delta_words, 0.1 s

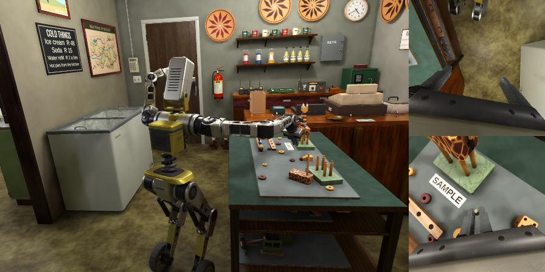R 553 553 1518, 36 87 35, 71 0 -71, 12. L -131 266 1908, 0 100 0, -86 0 52, 110. Base. Camera 635, -1 30 95, 100 5 0

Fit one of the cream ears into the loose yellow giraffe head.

R right 16 down 1 near 46 tipaway 0 close 12 B500500500
